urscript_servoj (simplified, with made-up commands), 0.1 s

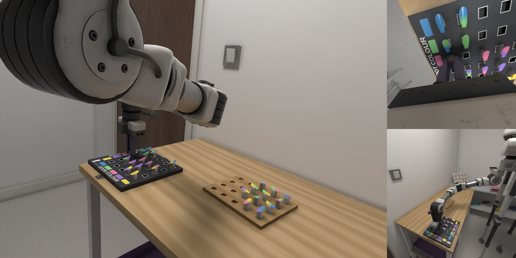R joints -18 72 -87 78 -108 89 92, 557 499 40, 1 0 -100, 7 -100 0, 12. Torso joints 687. Base. Camera 163 -272 382, 64 72 -27, 76 -64 9
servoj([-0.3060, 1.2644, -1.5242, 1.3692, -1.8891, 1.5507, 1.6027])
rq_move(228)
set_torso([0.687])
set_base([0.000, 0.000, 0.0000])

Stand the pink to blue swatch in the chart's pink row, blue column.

servoj([-0.3071, 1.2555, -1.5321, 1.3617, -1.8959, 1.5381, 1.5992])
rq_move(235)
set_base([0.000, 0.000, -0.0001])
